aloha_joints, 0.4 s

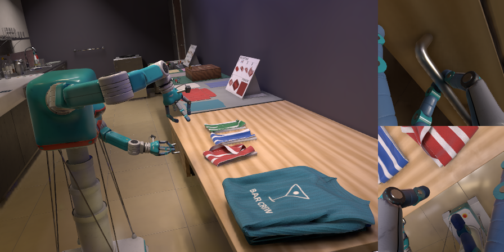R joints 82 70 -68 116 -99 78 58, 492 -247 994, 37 6 -93, -92 -13 -37, 43, tips 0 -28 123, 93 0 111, 0 28 123, -95 0 110. L joints 3 23 -45 92 -70 -43 -67, 469 202 695, 98 0 -20, 20 26 94, 0, tips 0 9 124, 85 0 117, 0 0 123, -88 0 116. Torso joints 409. Base. Camera 323 -1601 1357, 13 95 -29, 98 -17 -11
[0.058, 0.406, -0.787, 1.609, -1.217, -0.751, -1.177, 0.00, 0.000, 0.009, 0.124, 0.085, 0.000, 0.117, 0.000, 0.000, 0.123, -0.088, 0.000, 0.116, 1.439, 1.226, -1.185, 2.022, -1.729, 1.354, 1.005, 0.34, 0.000, -0.028, 0.123, 0.093, 0.000, 0.111, 0.000, 0.028, 0.123, -0.095, 0.000, 0.110, 0.409, 0.000, 0.000, 0.000]

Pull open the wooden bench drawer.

[0.036, 0.412, -0.794, 1.630, -1.228, -0.759, -1.175, 0.00, 0.000, -0.021, 0.099, 0.082, 0.000, 0.119, 0.000, 0.038, 0.084, -0.086, 0.000, 0.117, 1.439, 1.226, -1.185, 2.023, -1.729, 1.355, 1.006, 0.34, 0.000, -0.028, 0.123, 0.096, 0.000, 0.108, 0.000, 0.028, 0.123, -0.097, 0.000, 0.108, 0.409, 0.000, 0.000, 0.000]
